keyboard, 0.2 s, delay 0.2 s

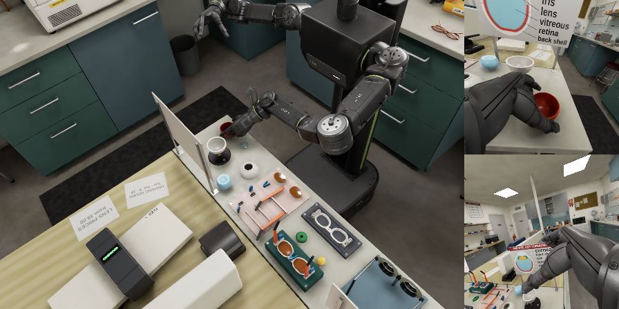R -149 663 1009, 23 42 -88, -83 -39 -40, 81, tips 13 -10 103, 18 89 104, 3 90 105, -11 90 102, -24 88 86. L -143 982 879, -63 66 42, 55 0 83, 50, tips 13 3 104, 13 -82 105, 5 -36 62, -9 -34 56, -18 -32 50. Base. Camera 1021, -10 79 60, 99 13 0

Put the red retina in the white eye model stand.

L> x15 thumb 0 -4 1 index 0 5 1 middle 0 0 -1
